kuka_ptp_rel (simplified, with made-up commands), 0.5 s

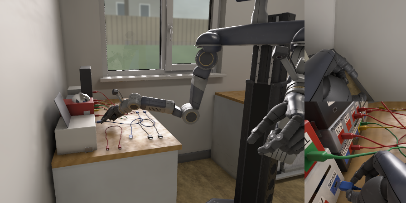R joints 57 18 -24 84 -31 -55 108, 465 -607 800, 68 -32 -66, -42 -91 0, 5, tips 15 32 125, 16 60 126, 7 45 63, -10 43 56, -22 41 51. L joints -1 27 20 122 4 -91 47, 526 265 995, 56 -47 -68, -65 -76 -1, 18, tips 15 -24 124, 15 -71 125, 6 -43 74, -10 -40 66, -21 -39 60. Torso joints 522. Base. Camera 934 437 1175, -60 -76 -23, -79 62 0

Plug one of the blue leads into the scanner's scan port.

R: PTP_REL {A1 -0.22, A2 0.87, A3 0.31, A4 -0.67, A5 1.50, A6 -0.25, A7 -0.12}
R: GRIP(0.0)
L: GRIP(18.6)
